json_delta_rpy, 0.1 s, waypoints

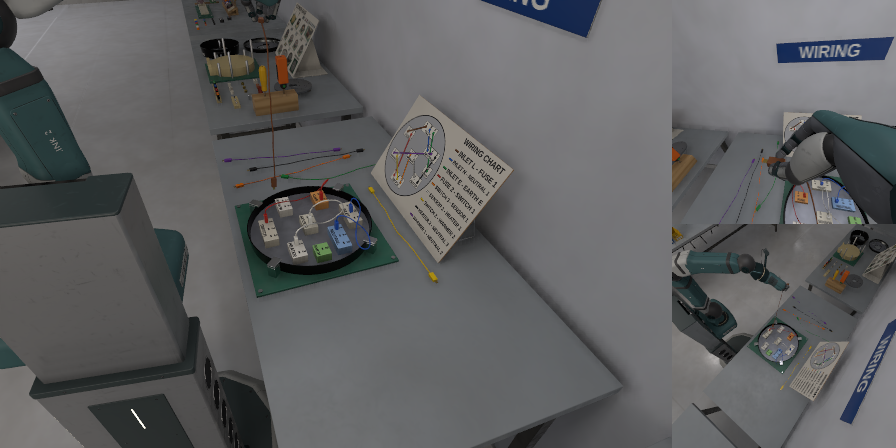R 423 -326 541, 67 6 -74, -2 -99 -11, 2, tips 16 35 125, 16 58 126, 7 45 63. Base. Camera -573 -314 766, 75 -14 -65, -18 -98 0

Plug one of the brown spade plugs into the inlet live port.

{"arm": {"position": {"x": 0.2, "y": -0.3, "z": -0.1}, "rotation": {"roll": -0.3, "pitch": -0.1, "yaw": 0.2}, "grip": 0.00, "thumb": {"thumb_x": 1.1, "thumb_y": 8.4, "thumb_z": -2.2}, "index": {"index_x": 1.2, "index_y": -8.7, "index_z": -2.5}, "middle": {"middle_x": -0.1, "middle_y": 0.0, "middle_z": -0.2}}}
